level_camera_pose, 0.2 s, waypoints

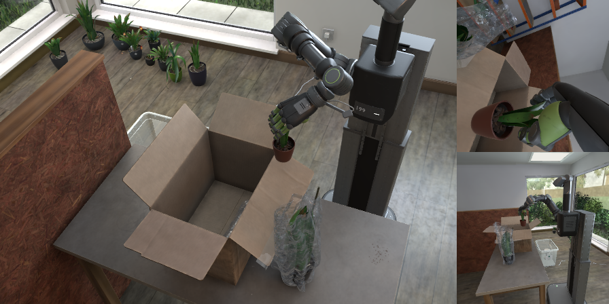R 100 932 959, -38 87 31, -78 -13 -62, 42, tips 17 23 113, 25 86 113, 7 77 114, -11 77 111, -28 78 98. Camera 1416, -5 73 68, 100 7 0
R525733490462587531422487438042t500500500i500500500m500500500r500500500l500500500

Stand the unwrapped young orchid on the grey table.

R537736486457587524433487427028t499505499i500501500m500496499
